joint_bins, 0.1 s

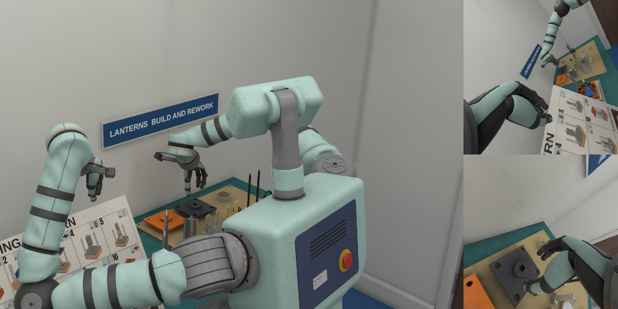R joints 108 54 -116 76 -127 97 -85, 612 -336 88, -1 -1 -100, 17 -99 0, 52, tips 13 7 105, 20 71 105, 5 71 105. L joints 61 52 8 122 139 -132 60, 426 199 324, 10 -14 -99, -58 80 -17, 9, tips 13 -29 105, 18 -50 105, 4 -50 106. Torso joints 199. Base. Camera -573 1013 957, 57 -73 -39, -78 -63 5

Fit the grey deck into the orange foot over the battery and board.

124 127 128 125 128 124 129 164 128 128 128 128 128 128 128 128 128 128 128 128 128 128 128 128 26 128 128 128 128 128 128 128 128 128 128 128 128 128
